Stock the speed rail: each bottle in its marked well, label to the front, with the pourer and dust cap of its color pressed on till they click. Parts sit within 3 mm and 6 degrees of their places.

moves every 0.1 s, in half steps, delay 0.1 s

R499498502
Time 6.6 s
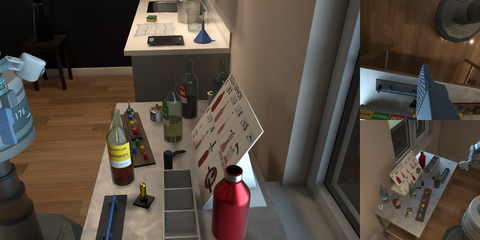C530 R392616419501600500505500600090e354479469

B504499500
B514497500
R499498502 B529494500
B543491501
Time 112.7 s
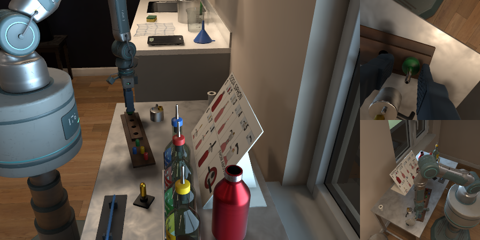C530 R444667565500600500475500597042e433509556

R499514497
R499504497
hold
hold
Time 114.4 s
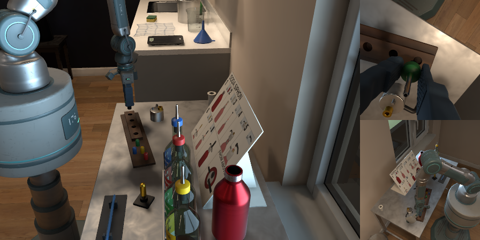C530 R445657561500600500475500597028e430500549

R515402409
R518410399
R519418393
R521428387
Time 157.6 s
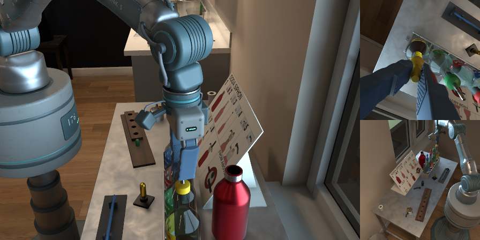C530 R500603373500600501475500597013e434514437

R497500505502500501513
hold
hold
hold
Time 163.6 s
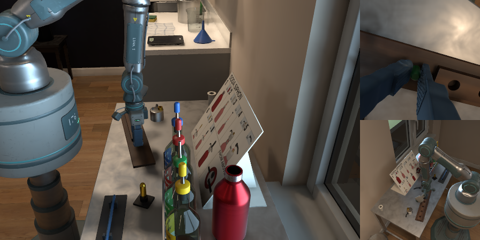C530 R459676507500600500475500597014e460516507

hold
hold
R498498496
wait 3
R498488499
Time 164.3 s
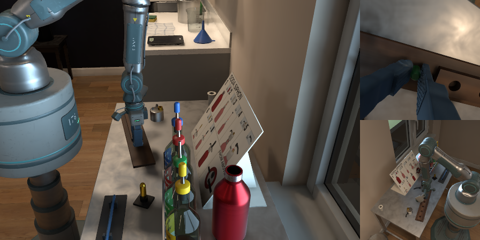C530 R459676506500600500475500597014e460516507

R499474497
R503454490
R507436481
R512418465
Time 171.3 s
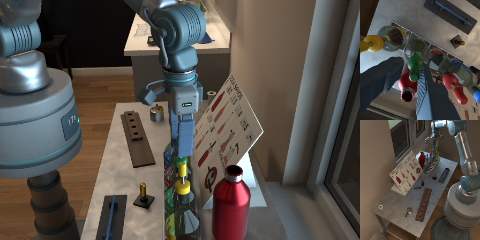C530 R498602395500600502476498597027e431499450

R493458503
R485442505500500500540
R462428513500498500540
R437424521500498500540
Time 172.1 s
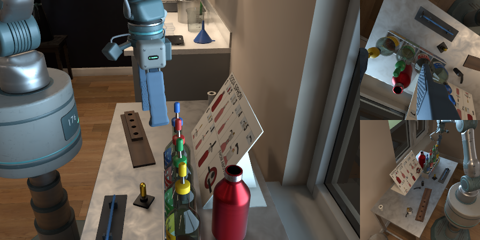C530 R481581401500600501473499596086e415482460

R408482538500494500500
R420492534500494500500
R436502529
R451508524499498502500
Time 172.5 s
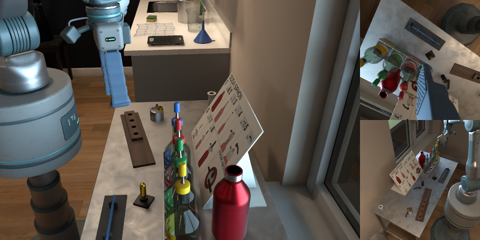C530 R462576408501600500468500595090e400472470

R469510517
R481506512
hold
hold
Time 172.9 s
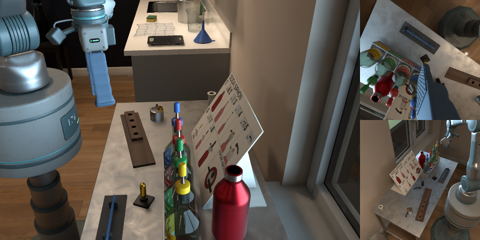C530 R455578412501600500467501595090e396470473

hold
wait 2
R497498501
hold
hold
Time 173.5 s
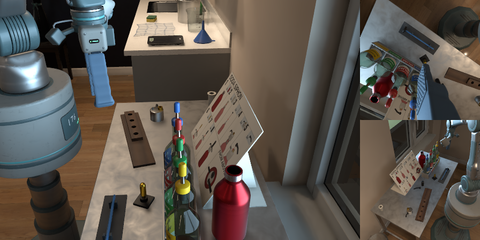C530 R455579412500600500468500595090e396470473

hold
hold
hold
hold
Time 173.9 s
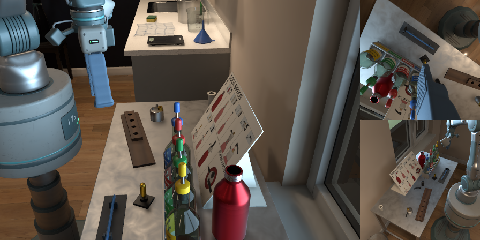C530 R455579412500600500468500595090e396470473

hold
hold
hold
hold
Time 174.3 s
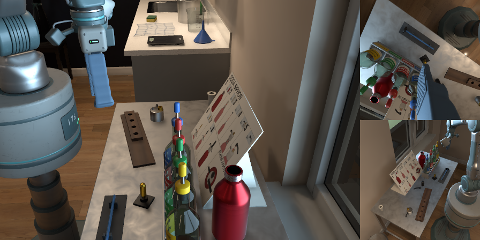C530 R455579412500600500468500595090e396470473

done
